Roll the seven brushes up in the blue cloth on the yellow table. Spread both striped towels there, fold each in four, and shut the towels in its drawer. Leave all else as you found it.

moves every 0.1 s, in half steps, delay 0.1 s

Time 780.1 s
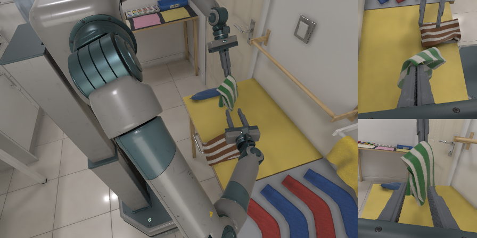C550 R548675401495515599600500505044e506633269 L547658441517585451406498465002e483566532

R509490505506492500506 L498484499518476510500
R508488507506492500500 L496482499517476512500
R510488507506492500503 L498482499519474512500
R511488505506492502500 L498480499519474512500
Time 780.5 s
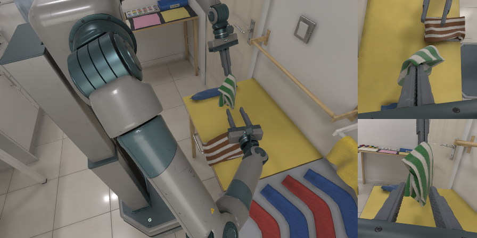C550 R549674402491512599600500509050e508633272 L547655441518590461412497453002e488560530

R509488505506492502500e511512526 L498482499521474513500
R509488505506492500500e511512526 L498480499519474512500
R508488507506492500504 L498482499519476512500
R508490507506492500500 L498482499518476510500
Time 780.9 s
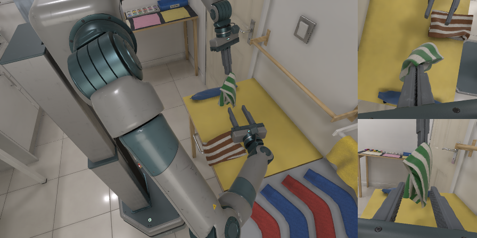C550 R551672403487509599599500513053e509635275 L547653440516595473419497441002e494556525

R508490507506494500500 L496484499518478510500
R507490506506494502500 L496486501516480509500
R507490504504494501503 L496486501514482508500
R505490504504494501500 L498488501512484508500
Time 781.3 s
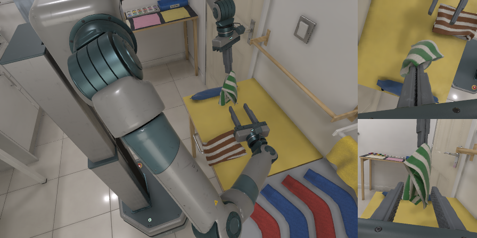C550 R553671404483505598599500517057e511636278 L547651440513598484427498431002e499552520

R505492504e507508519 L498490499510486507500
L498492499507490504500
hold
hold
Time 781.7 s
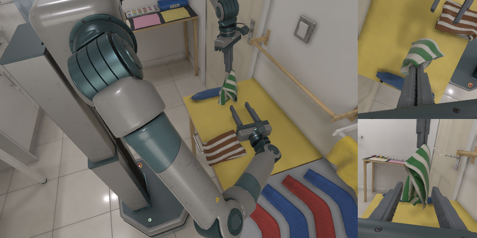C550 R554670404481504598598500519060e512637280 L547649440510599490433500426002e503550517

hold
L498498501
hold
hold
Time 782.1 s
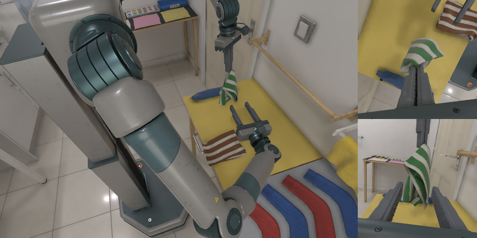C550 R554670404480503598598500520060e512637281 L546649440510599491434500425002e503550516

hold
L498498501
hold
hold
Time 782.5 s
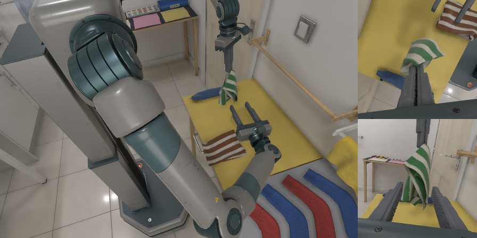C550 R554670404480503598598500520060e512637281 L547649440510599491434500425002e503550516

hold
R498498499501500498500
R499498504502500492500
R502496509504500487503
R504496516504502480500
R504494520505502476494
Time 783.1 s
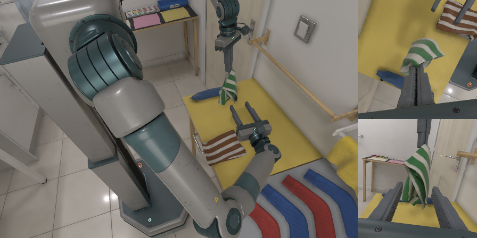C550 R554670405480503598598497520063e512637281 L547649441510599491434500425002e503550516

R505494525505504470500
R506492529506504466500
R507492531507504462500
R507490531508504461497
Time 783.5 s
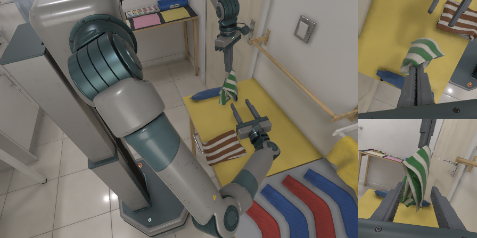C550 R555669408482503598597482518057e511639284 L547649441510599491434500425002e503550516

R507492531508504461507e496516528
R507490531508506461500e498516529
R507492531508506461500e498514529
R507490531507504462497
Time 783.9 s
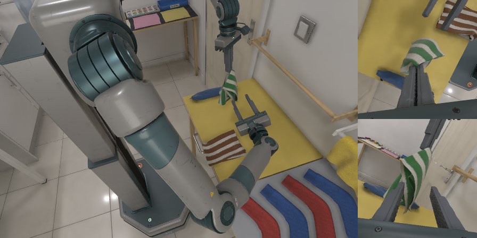C550 R557668413485502599591462515054e510642288 L547649441510599491434500425002e503550516

R506492529507504464500
R507492525506504466500
R506494523506504473500
R503494518505502476500
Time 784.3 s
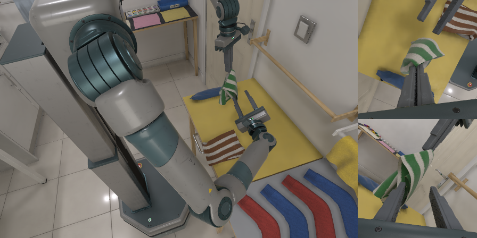C550 R558667418487501599582444511051e509644292 L547649441510599491434500425002e503550516

R503496511
R500496506
hold
hold
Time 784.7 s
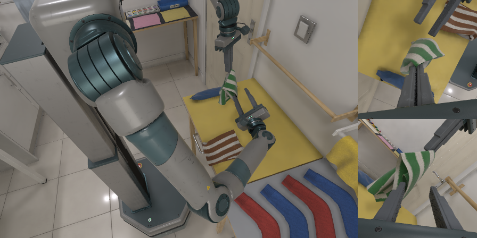C550 R559666420488500599576436509051e508646295 L547649441510599491434500425002e503550516

hold
R496498499502506501500
R496498499503512503500
R495500496507520506500
R493500496508524509500
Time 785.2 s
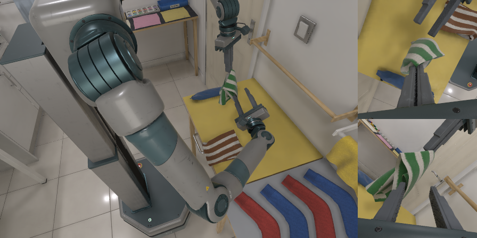C550 R559666420492499600577436506051e505647294 L547649441510599491434500425002e503550516

R491500495509530511500
R491502495509532511500
R491502495511536512500
R491502495511536512500
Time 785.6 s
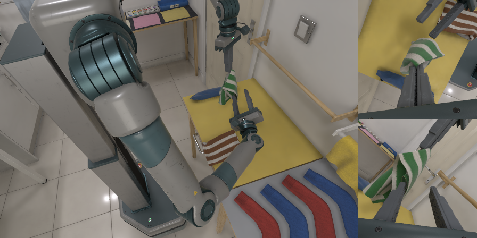C550 R558667420505495600580440493051e496650293 L546649441510599491434500425002e503550516

R493504494511538512500e393538530
R493502494511536512500e393534537
R494504492511536512500
R493502494509532511500
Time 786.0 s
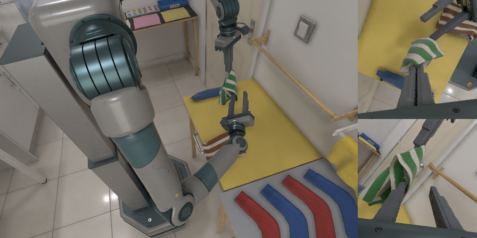C550 R557667419524490597580446474051e480656296 L546649441510599491434500425002e503550516

R493502494507528511500
R495500496506522508500
R497500497505516506500
hold
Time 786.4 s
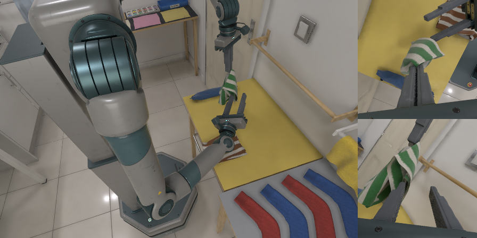C550 R556668418540488591578452460051e467659301 L546649441510599491434500425002e503550516

R498498499502504501500
hold
hold
R498496501497500495500 L498498499
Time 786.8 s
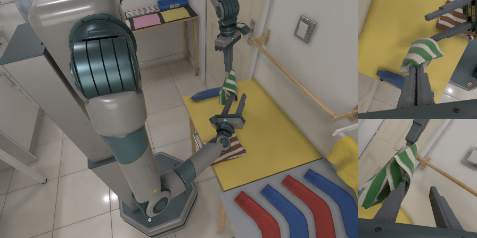C550 R556668418543488589577454456051e463659303 L546649441510599491434500425002e503550516

R499494502495502490500
R501490504494502486500e495504517
R500490506493502483500e491506522
R502492509
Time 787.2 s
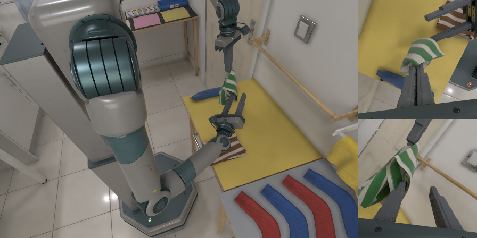C550 R556667418543488589575450457051e463660304 L547649441510599491434500425002e503550516

R505494512
R506494514
R506494514
R506496516
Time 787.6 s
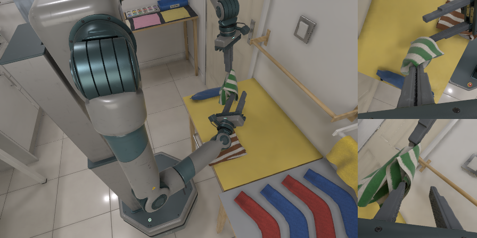C550 R557666420543487589572445457051e463660307 L546649441510599491434500425002e503550516

R506496514
R508496515
R508494515
R508494515
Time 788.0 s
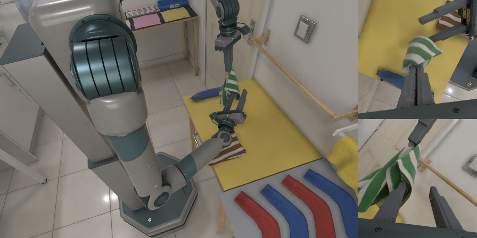C550 R558666423543487589572445457051e464661309 L547649441510599491434500425002e503550516

R508494515
R506496514
R506496514
hold
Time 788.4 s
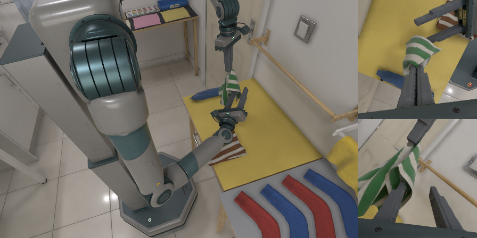C550 R560666425543487589572445457051e466661310 L547649441510599491434500425002e503550516

hold
R499498502
hold
hold
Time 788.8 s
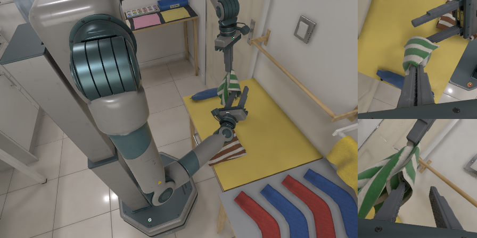C550 R560665426543487589572445457051e467661311 L547649441510599491434500425002e503550516

hold
hold
R499498498
hold
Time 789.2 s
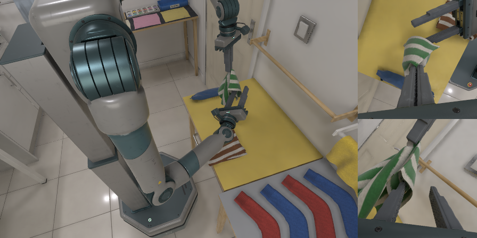C550 R560665427543487589572445457051e467661312 L547649441510599491434500425002e503550516

hold
hold
hold
hold
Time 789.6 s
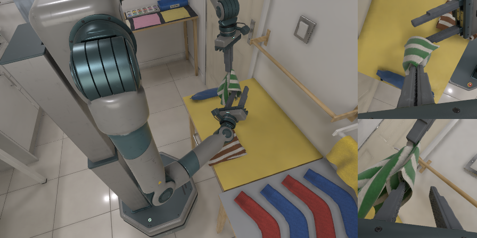C550 R560665426543487589572445457051e467661311 L547649441510599491434500425002e503550516

hold
hold
hold
hold
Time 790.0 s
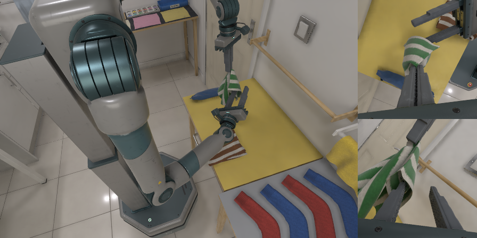C550 R560665426543487589572445457051e467661311 L547649441510599491434500425002e503550516

hold
R491502483
R483504468
R477506453
R474504448e473494465
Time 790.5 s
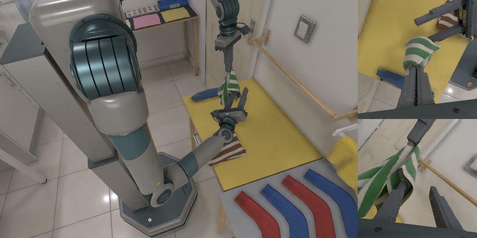C550 R559666424543488589572445458051e466661310 L547649441510599491434500425002e503550516

R472504446e471492464
R473504450500500500503e472492467
R479504460504496501500e483494474 L498490499
R487500473507494504495e499496481 L498480499
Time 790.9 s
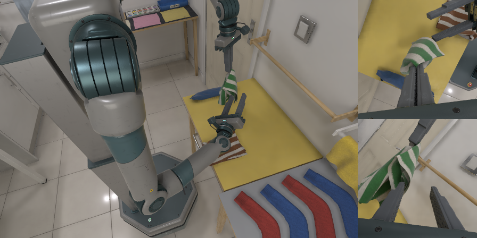C550 R555667416543488589572445458054e461660304 L546649441510599491434500425002e503550516

R491498483510488509500e513496485 L498468499
R492496485513486512500e521496487 L498460499
R491492487514482515500e527496485 L498452499
R489490486516480517500e530496484 L498446499
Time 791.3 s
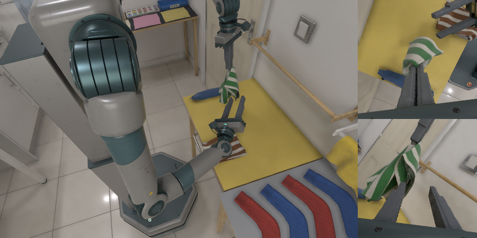C550 R554667413539485591577451459049e461659301 L547644441510599491434500425002e502547517

R488486490518478518500e534496485 L499442498
R488484492519478520496 L497438497
R487484494521476521500 L498434499
R485482493521474521500 L496432499e489454503
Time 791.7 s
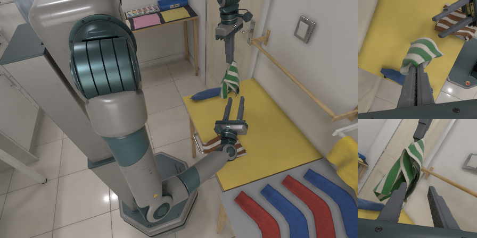C550 R552665411529479593587465465045e467658299 L547634441510599491434500425002e501541517

R487478496521474521500 L498430499
R486478498521474521500 L498430499
R485480500520474523500 L498430499
R485480500521474521497e524504524 L496432499
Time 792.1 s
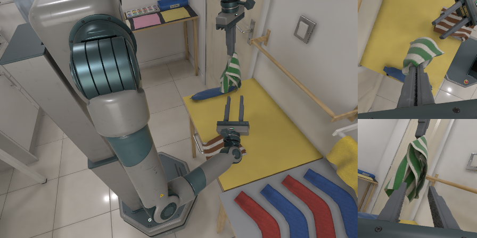C550 R550662411520472594594477473045e471658298 L547625441510599491434500425002e499535518

R487482500519476520500 L498436499
R487480500520478518500 L498440499
R487482500518480518500 L498444499
R488484498516482517500e518502522 L498450499
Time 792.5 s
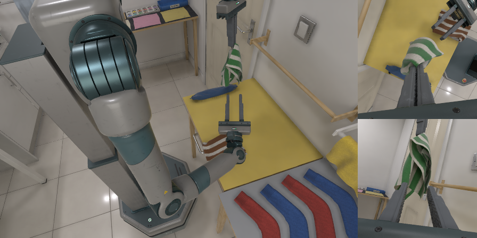C550 R549660411511464593598490484042e474658301 L547615441510599491434500425002e497530518

R490486497512484514500e515502519 L498454499
R492488498511486512503 L497462497
L496474499
R496494499505494504495
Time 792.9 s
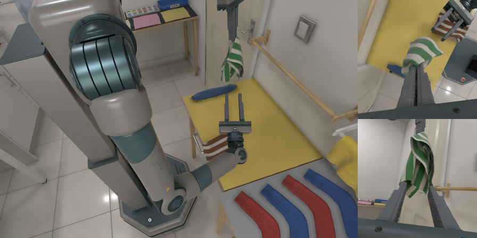C550 R548658411507458591600499492045e476659304 L547609441510599491434500425002e496526518

hold
hold
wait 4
L499498496500504500500
R499498498499498502505e498502508 L502498494500508500500
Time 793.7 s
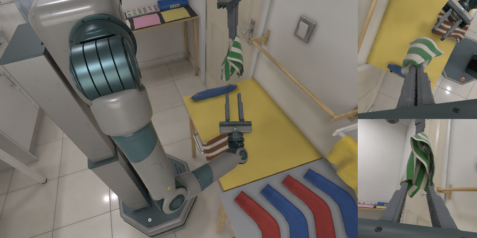C550 R547658411505457590600500494040e477659305 L547608441510599491434500425002e496525518

R499498496499498504500 L502498492500514500500
L502498492500516500500
R499496496501498504500 L503498490500520500500
R497494495500496506500 L503498490500520500500e509502492
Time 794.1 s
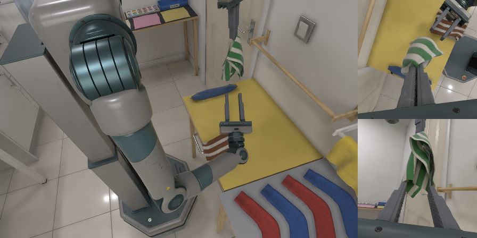C550 R548657410505458590600501495045e476659305 L547608440509599490430500429002e496526517

R497492497500496506500 L505498489500522500500e508502494
R498492499500496506500 L505498489500524500500e511506491
R497492503500496506500 L506498487500528500500e511506493
R497492503502496509505 L506498487500530500500
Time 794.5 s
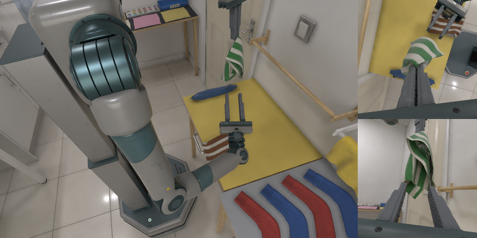C550 R547657410505458590600505497045e476659304 L548608439508599489422500438002e498526516

R496492505502494509500 L507500485500530500500
R496490505502494509500 L508500486501530498500
R496490505500494508500 L508500486499532498500
R496490505500494508500 L508498486498532499500
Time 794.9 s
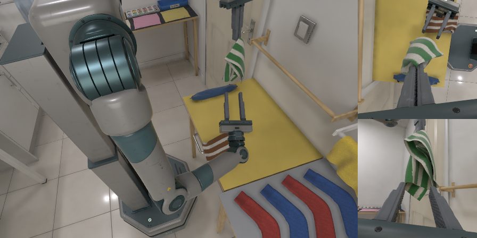C550 R547656411505457590600509499050e477658304 L550608437506599488413500451002e500527515

R494492507500494508500 L508496486500532500500
R494492507502494509500e500502508 L507496485500532500500
R496492507502496509504e499502510 L507498485500534500500
R496492505502496509500e500502508 L507500485500532500500
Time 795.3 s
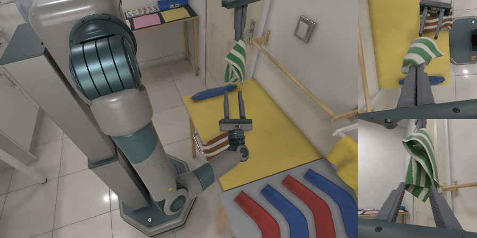C550 R547655412504458590599514503050e478658304 L551608435504599487406500467002e502529513

R496492507500496508500e505500504 L508498486500532500500
R496492505500494508500 L507498485500530500500
R496492505500494508500 L508498486500530500500
R496492505 L506498487500528500500
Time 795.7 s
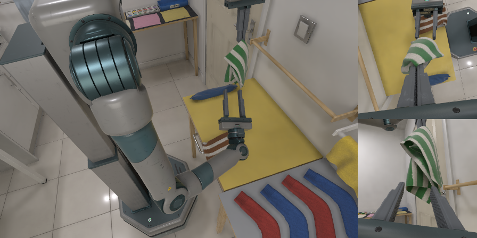C550 R547654413504458590598519505054e477658304 L553608432502599487401499484002e504530511

R496492505500496506500 L506498487500526500500
R496492505500496506505 L505498489501524498500
R497492503500496506500 L503498490499522498500
R497494503501496504497 L503498490501520498500
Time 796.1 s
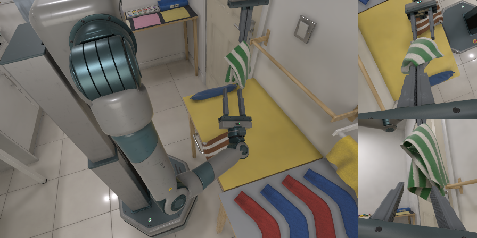C550 R546653414503458591597522507059e478658304 L554608430500599486400499498002e506531509

R498494501501498504500 L502498492500518500500e510502488
R495496503501498504500 L502498492500516500500e510500486
R496496501
hold
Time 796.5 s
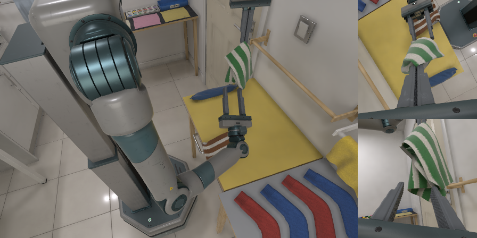C550 R546652414503457590596525509056e478658304 L555608429499599487400500509002e507532508

hold
hold
hold
L498498499
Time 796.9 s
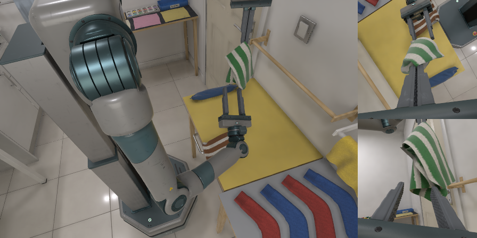C550 R546652414503457590596526509056e478658304 L555608429498599486401500511002e508532507

hold
hold
hold
hold
hold
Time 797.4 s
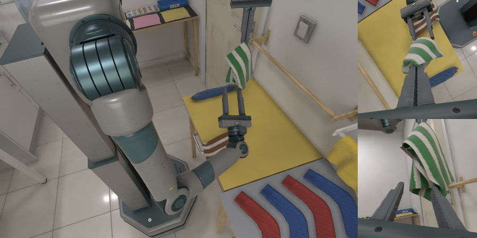C550 R546652414503457590596526509056e478658304 L555608429498599486401500511002e508532507

hold
hold
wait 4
R498498501500500500492
R497498503
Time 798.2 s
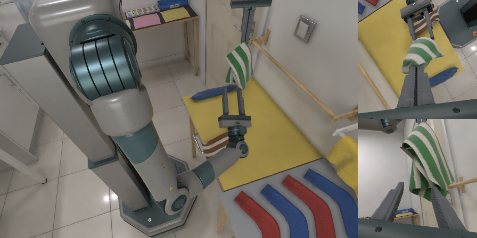C550 R546652414503457590596526509055e478658304 L555608429498599486401500511002e508532507

R494498507500500500492
R493500510
R492500512
R494498513
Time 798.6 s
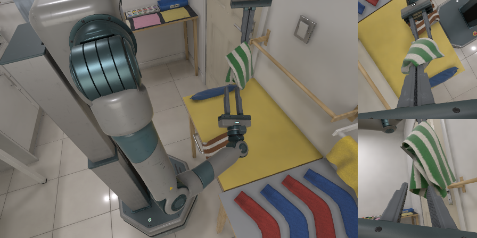C550 R546652415503457590596526509040e478658304 L555608429498599486401500511002e508532507

R495494515
R498488520
R499486525
R498484529
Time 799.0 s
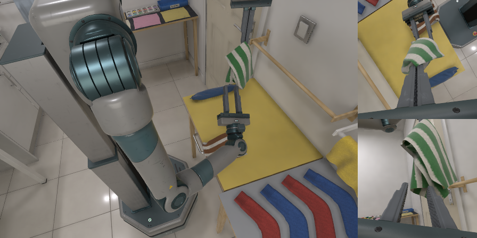C550 R545651418503457590596526509040e478659307 L555608429498599486401500511002e508532507

R500484529
R499484531
R500484529
R498484527
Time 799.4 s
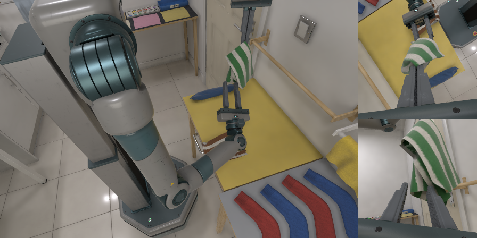C550 R545649422503457590596526509040e479659309 L555608429498599486401500511002e508532507

R498486520
R498490514
hold
hold
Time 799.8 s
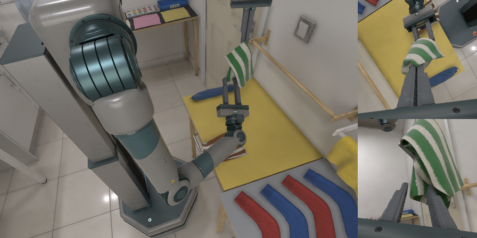C550 R545647426503457590596526509040e479659311 L555608429498599486401500511002e508532507

hold
hold
hold
R498498499500500500494
hold
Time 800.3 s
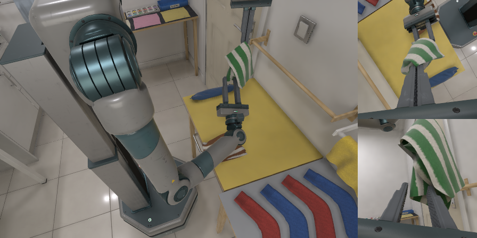C550 R545647426503457590596526509038e479659311 L555608429498599486401500511002e508532507

hold
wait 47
R498498501501500498491
hold
hold
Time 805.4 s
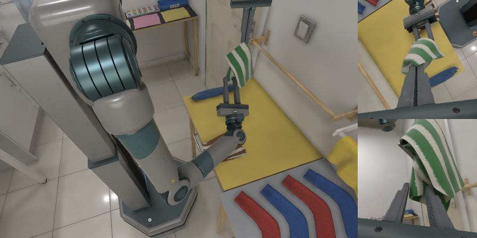C550 R545647426503457590596526509025e479659311 L555608429498599486401500511002e508532507

hold
R498498499500500500494
R500498500
R499498502
